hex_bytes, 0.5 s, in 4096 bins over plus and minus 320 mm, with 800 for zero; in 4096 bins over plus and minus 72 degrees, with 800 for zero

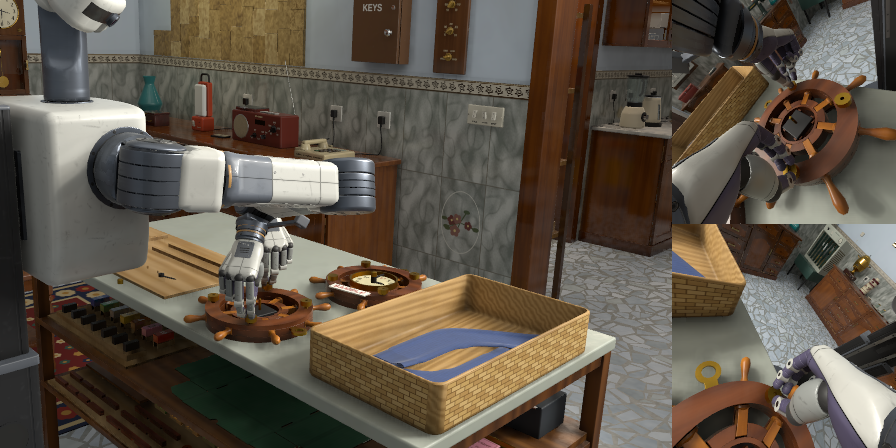R -156 535 1368, 0 100 0, -17 0 -98, 7, tips 15 36 124, 24 57 125, 6 58 125, -10 40 66, -21 39 59. L -139 535 1568, 1 100 0, -34 1 94, 7, tips 15 -35 124, 23 -57 125, 6 -57 124, -10 -40 66, -22 -39 60. Base. Camera 599, 1 25 97, 100 -3 0

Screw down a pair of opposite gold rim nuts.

8067FB807801801DE1EC78008008008008008008008008008008008008008008007FB8008057FF800DEDEA9800800800800800800800800800800800800800800800800800800
